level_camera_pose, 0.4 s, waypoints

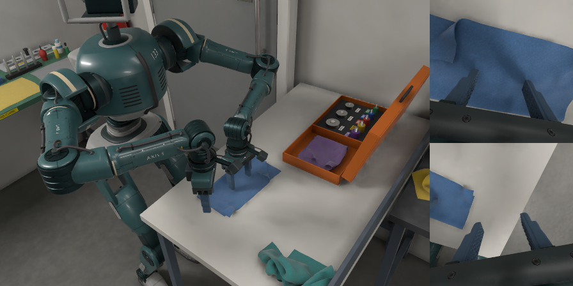R -81 714 668, 0 100 0, -11 0 -99, 60. L 6 854 877, 0 100 1, -70 1 -72, 70. Base. Camera 879, -6 62 78, 100 9 0
R480679417500600500489500401060 L502713469500600501430501428070 B500500500

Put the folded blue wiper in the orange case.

R480678417 L502716469500600501430501428070
